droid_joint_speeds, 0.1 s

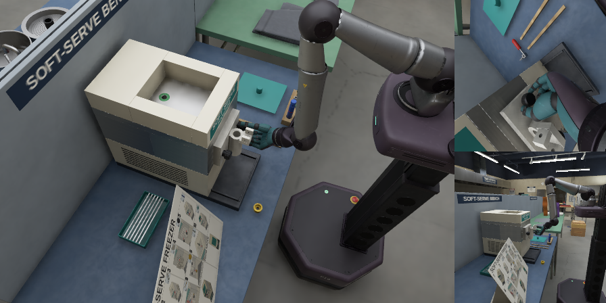R joints -11 73 17 113 -140 68 -36, 536 88 255, 100 -4 -2, -4 -34 -94, 20, tips 16 23 124, 15 71 125, 6 45 70, -10 42 62, -21 41 56. Torso joints 900. Base. Camera 405 802 1188, 14 -53 -83, -95 -31 4

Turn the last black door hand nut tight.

[0.00, 0.00, 0.00, 0.00, 0.00, 0.00, 0.00, 0.84, -0.061, 0.039, 0.000, 0.063, -0.045, 0.001, 0.000, 0.000, 0.000, 0.000, 0.000, 0.000, 0.000, 0.000, 0.000, 0.000, 0.000, 0.000, 0.00]
